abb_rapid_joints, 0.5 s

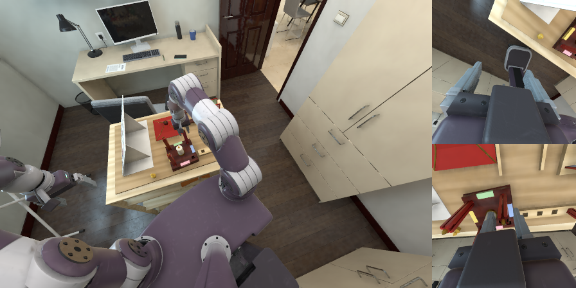R joints 1 48 23 75 1 34 12, 521 -199 174, 0 1 -100, -25 -97 -1, 40. L joints 17 11 15 110 0 44 -17, 392 291 365, 0 0 -100, 0 -100 0, 94. Torso joints 903. Base. Head -38 60. Camera -4 -41 912, 39 -31 -87, -61 -79 0
T_ROB_R: MoveAbsJ [1.4,47.6,23.1,74.9,0.7,34.5,12.2], vmax, fine, tool0;
T_ROB_R: g_MoveTo 40.2;
T_ROB_L: MoveAbsJ [17.2,11.0,14.9,109.9,-0.1,43.9,-17.3], vmax, fine, tool0;
T_ROB_L: g_MoveTo 94.0;
Set_torso [902.7];
Set_base [0.0,0.0,0.0];
Set_head [-37.9,59.9];

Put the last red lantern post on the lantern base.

T_ROB_R: MoveAbsJ [3.4,34.6,21.1,82.0,0.5,42.2,10.9], vmax, fine, tool0;
T_ROB_R: g_MoveTo 45.1;
T_ROB_L: MoveAbsJ [17.1,11.0,14.9,110.0,-0.1,43.9,-17.2], vmax, fine, tool0;
Set_head [-37.8,59.9];
